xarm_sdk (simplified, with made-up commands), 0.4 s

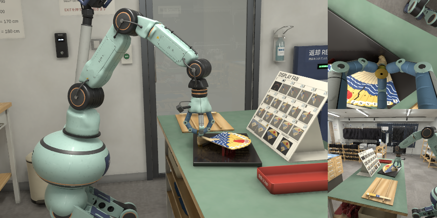R 403 -272 64, 0 0 -100, 12 99 0, 18, tips 0 -18 132, 14 8 132, -15 8 132. Base. Camera 110 -1499 452, 12 97 -22, 99 -13 -3
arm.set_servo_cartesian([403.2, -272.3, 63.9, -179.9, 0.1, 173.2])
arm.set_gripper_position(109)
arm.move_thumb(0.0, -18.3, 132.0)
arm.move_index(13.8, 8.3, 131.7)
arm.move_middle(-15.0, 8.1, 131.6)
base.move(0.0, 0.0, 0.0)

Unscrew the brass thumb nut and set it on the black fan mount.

arm.set_servo_cartesian([402.5, -272.2, 63.7, -180.0, 0.1, 218.2])
arm.set_gripper_position(22)
arm.move_thumb(0.0, -13.2, 129.3)
arm.move_index(7.2, 3.5, 127.6)
arm.move_middle(-8.3, 4.8, 127.8)
base.move(-0.1, 0.0, 0.0)
